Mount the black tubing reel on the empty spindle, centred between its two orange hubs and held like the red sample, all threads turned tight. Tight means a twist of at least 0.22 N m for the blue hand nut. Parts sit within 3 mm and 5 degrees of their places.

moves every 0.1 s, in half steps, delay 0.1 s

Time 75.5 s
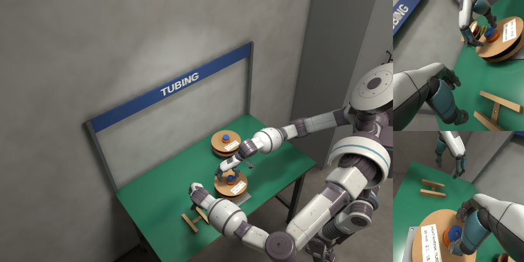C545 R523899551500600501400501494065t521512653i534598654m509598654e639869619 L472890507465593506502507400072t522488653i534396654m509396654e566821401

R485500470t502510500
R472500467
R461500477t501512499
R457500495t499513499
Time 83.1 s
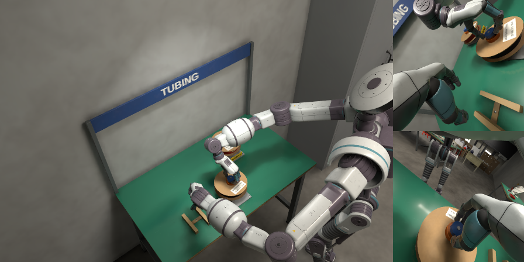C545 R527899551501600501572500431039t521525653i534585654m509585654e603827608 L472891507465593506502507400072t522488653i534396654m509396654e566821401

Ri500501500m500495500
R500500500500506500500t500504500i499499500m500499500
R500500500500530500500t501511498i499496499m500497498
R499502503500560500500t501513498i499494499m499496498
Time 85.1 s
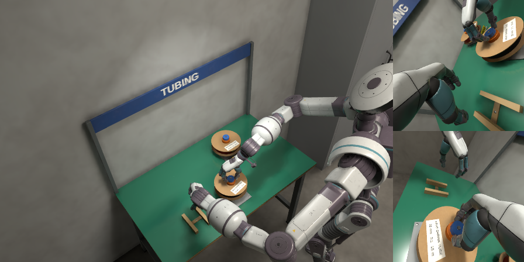C545 R527900551501600499400501508035t520529653i534584654m509584654e630845636 L472891507465593506502507400072t522488653i534396654m509396654e566821401

R502500495503606501500e461548405
R502500495504600500500
R502500495504586500500e461530405
R502500495504560500500
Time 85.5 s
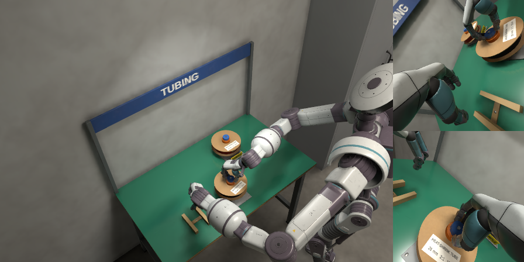C545 R527900551500600498430501571035t519529653i534584654m509584654e623854618 L472891507465593506502507400072t522488653i534396654m509396654e566821401

hold
R503500496504508498500t507513498i498491498m500492498
hold
hold
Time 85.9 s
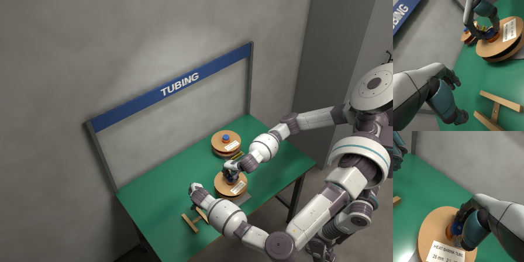C545 R527900551500600500439500579035t519529653i534584655m509584654e622855614 L472891507465593506502507400072t522488653i534396654m509396654e566821401

R501500497t503506499i499496499m500496499
Rt499500500i500499500m499500500
R499500498t499499500i500501500m500501500
Rt500499500
R498500501500482500500i500501500m500501500
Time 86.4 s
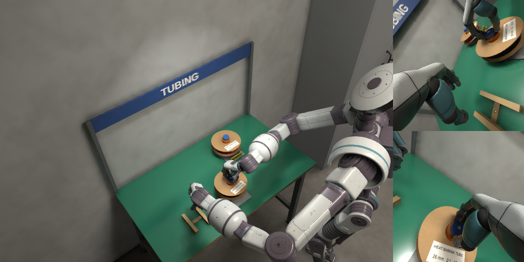C545 R527900551500600500439500579037t518528653i535585655m509585655e621855613 L472891507465593506502507400072t522488653i534396654m509396654e566821401

R498500501500450500500t501499500i500502500m500502500e516480554
R500500500499422498500t501495500i500506500m500506500
R501500502497402499500t502492500i499508500m500509499e538458597
R502500504497394499500t502494500m500506500
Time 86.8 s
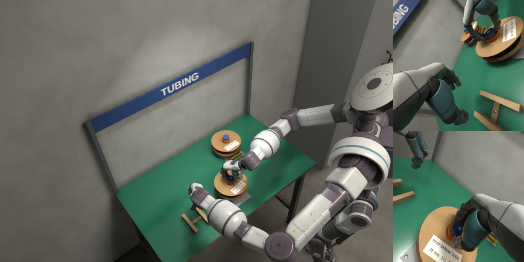C545 R526900550501600502412500548045t519524653i535590655m509590655e626849628 L472891507465593506502507400072t522488653i534396654m509396654e566821401

R502498504496392500500t502498500e535444590
R500500500496398500500t501501500
R498496501496408500500
R500498500495416498500e494432537
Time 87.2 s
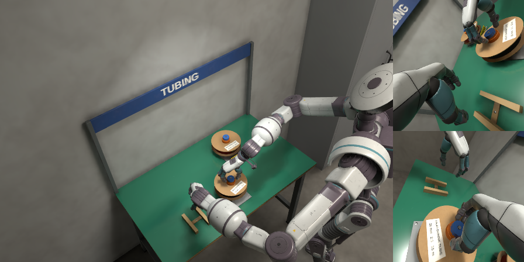C545 R527900551501600503403501474053t521521653i534594655m509595655e630837642 L472891507465593506502507400072t522488653i534396654m509396654e566821401

R499498503495426498500
R497498504496432500500e484452508
R498500501495436498500
R497498499497436499500
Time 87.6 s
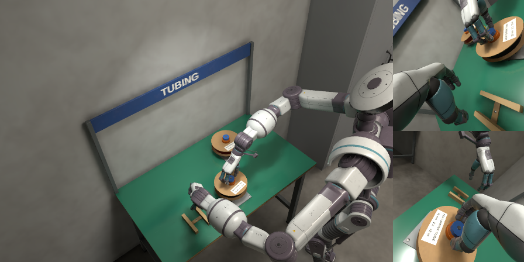C545 R527900551500600502430501428053t521521653i534594655m509595655e627827644 L472891507465593506502507400072t522488653i534396654m509396654e566821401

R499498498497432499500
R499500498497442499500
R499500498499468498500
R500500500
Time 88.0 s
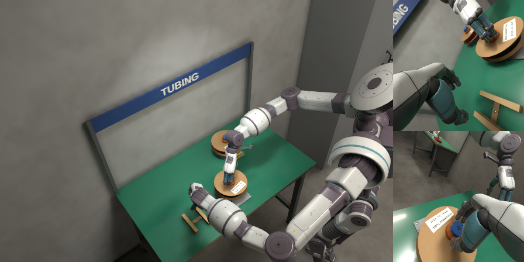C545 R527900551499600500464500407053t521521653i534594655m509595655e624828640 L472891507465593506502507400072t522488653i534396654m509396654e566821401

R500498500499498498500
R500498500
hold
hold
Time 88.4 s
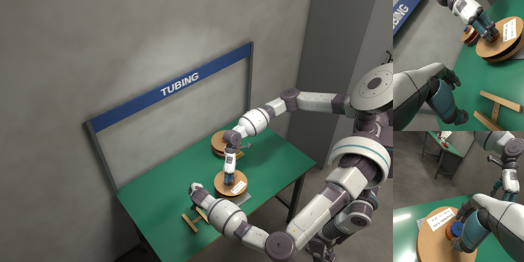C545 R527900551500600500468500405053t521521653i534594655m509595655e623829639 L472891507465593506502507400072t522488653i534396654m509396654e566821401

Rt500503500i500496500m500496500
R501502497t500505500i500494500m500495500
Rm500495500
Rt500504500i500494500m500495500
Rt500504500i500494500m500495500
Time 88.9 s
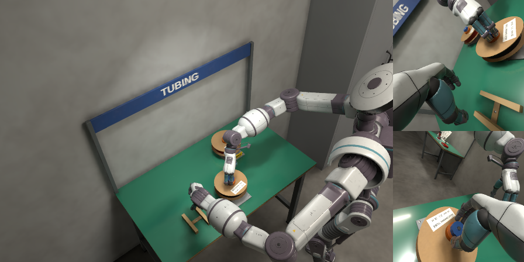C545 R527900550500600500468500405043t521525653i534588655m509589655e623829639 L472891507465593506502507400072t522488653i534396654m509396654e566821401

Rt500499500i500494500m500494500
Rt500498500i500494500m500494500
Ri500499500m500498500
R500500500t501507499i499497499m500498499
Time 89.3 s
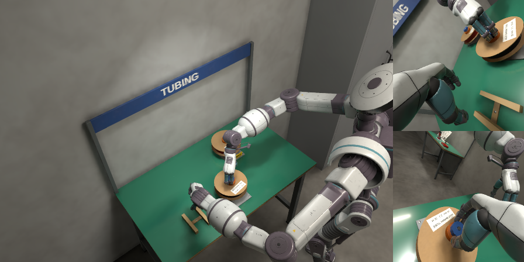C545 R527900550500600500468500405038t521524653i534583655m509583655e623829639 L472891507465593506502507400072t522488653i534396654m509396654e566821401

R501500502500504500500t501514498i499494498m500495498
R500500500500528500500t501516498i499493498m500494498
R500500500500554500500t501511498m500495498
R500500500500566500500t503513498m499494498e532522524
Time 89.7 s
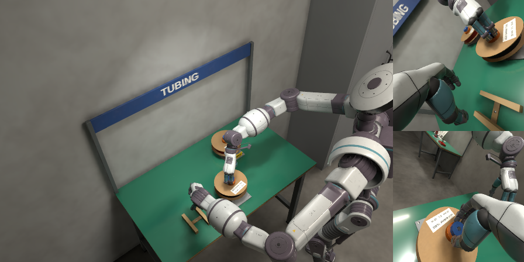C545 R527900550501600500456501410035t519527653i534582655m509583655e625828642 L472891507465593506502507400072t522488653i534396654m509396654e566821401

R500500500501568502500t506514497i499493498m499493497e542566508
R499500503501570502500t508516497i498492498m499492497e539574498
R501500502501574502500
R502498499501578502500t511515498
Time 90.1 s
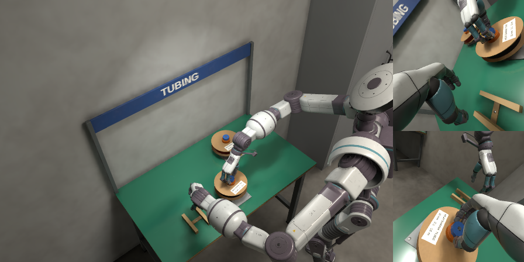C545 R526900551501600500418501442034t515528652i534582655m509583654e632840642 L472891507465593506502507400072t522488653i534396654m509396654e566821401

R500500500503584501500
R498500501503594501500
R499500503503602501500e483554432
R500500504504596500500t509515497m499489496
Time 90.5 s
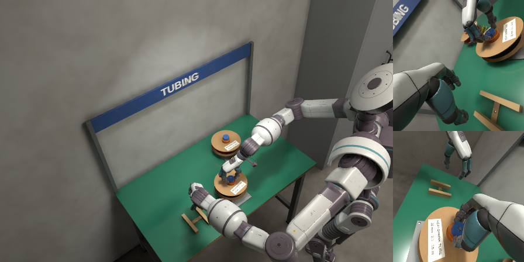C545 R527900550501600499400501492035t518528653i534581654m509585655e633848636 L472890507465593506502507400072t522488653i534396654m509396654e566821401

R501500506504580500500
R503502501504550500500
hold
hold
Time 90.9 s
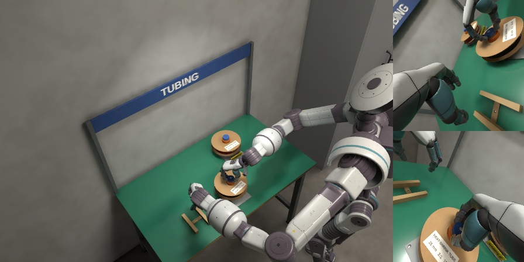C545 R526899549500600499411500546033t523529653i534580654m509586655e629857623 L471891507465593506502507400072t522488653i534396654m509396654e566821401

Rt503513497i499495498
Rt503517497i498493498m500487496
Rt503524494i498489497m500483494
R505502506502506499500t503526494
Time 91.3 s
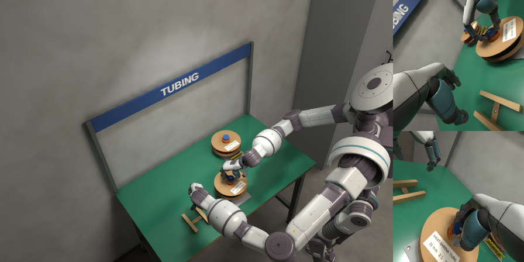C545 R526899549500600500411500546033t523530653i534580654m509586655e628856623 L471891507465593506502507400072t522488653i534396654m509396654e566821401

R504502507502524499500t503525493m499482493e490504480
R504502507501542497500e483510462
R505502509501552497500t505525493e481514449
R506502508501552497500e482516446
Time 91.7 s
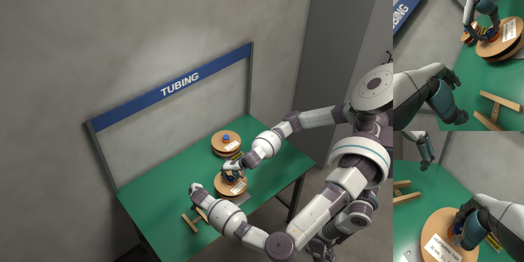C545 R526899549500600499419500559032t519530653i535578654m510587655e627857619 L472891507465593506503507400072t522488653i534396654m509396654e566821401

R508502507504536498500t510526493m498480493
R509502509
hold
Rt513526493m497479492
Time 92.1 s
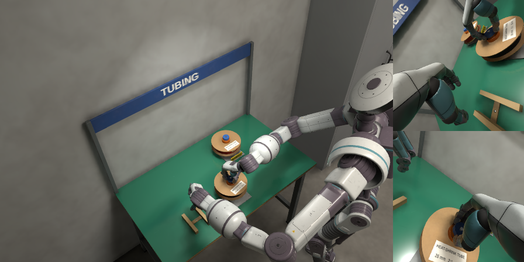C545 R525899549499600500434499575032t516530652i535578654m511588655e624859611 L471891507465593506502507400072t522488653i534396654m509396654e566821401

R509502509t510520496i498493498m497484495
R506502508t503507499i499498499m499494498
R505500504499504498500t500499500i500501500m501500500
R501500502500502500500m501501500
R499496498500500500500
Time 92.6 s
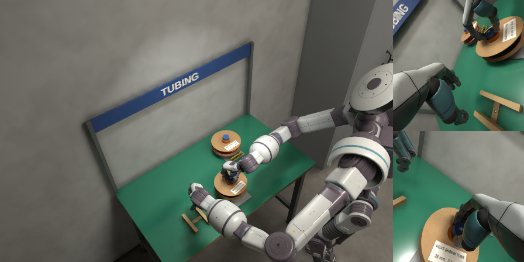C545 R525899549499600500434499575035t516529653i535579654m511588655e624859611 L471891507465593506502507400072t522488653i534396654m509396654e566821401

R499480498t500501500i500501500m500501500
R501460497502498499500t500498500i500503500m500503500
R513442500501492502500t502494500i499509500m499506500e493478522
R531438500503484505500t504491500i499514500m498508499
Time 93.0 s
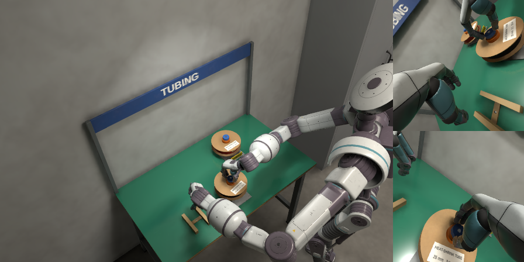C545 R525893549499600501433499574039t516527653i535582654m511591655e623857613 L472891507465593506502507400072t522488653i534396654m509396654e566821401

R548450502504474507500t504490500i499515500m498509499
R559466501505468509500t503490500i499513500m499509499
R562476502503466510500t502490500i500511500m500510500
R561478501504466512500t501491500i500510500m500509500e544490569
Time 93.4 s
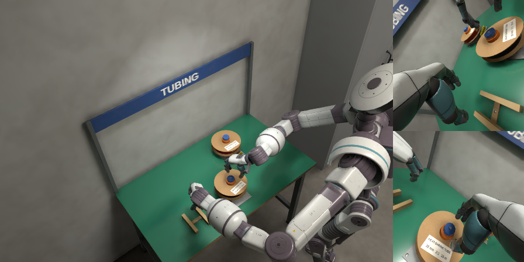C545 R536883549491600503420491560066t520514653i534600654m509603654e629855625 L472891507465593506502507400072t522488653i534396654m509396654e566821401

R561478501504466512500m500505500e544484569
R562476502503466510500m500501500
R560476503503466510500
R560476503503464510500
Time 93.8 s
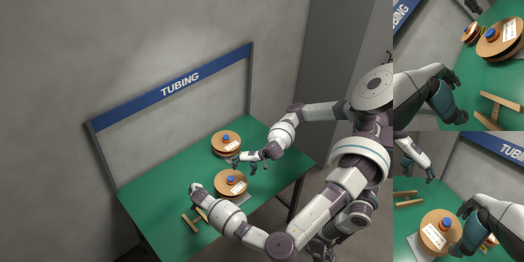C545 R548878550482598502409482538080t521507653i534608654m509609654e639852639 L472891507465593506502507400072t522488653i534396654m509396654e566821401

R562478502503464510500
R560478503503466510500e553476560
R557478502503468510500e551472557
R550480501503472510500e550474549
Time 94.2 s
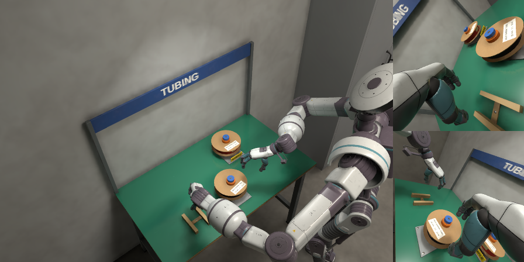C545 R561873550473596500405473514081t521507653i534608654m509608654e650848652 L472891507465593506502507400072t522488653i534396654m509396654e566821401

R537486502503478505500e539482536
R523494502501486502500e525488523
R512498501500492500500
R504498500
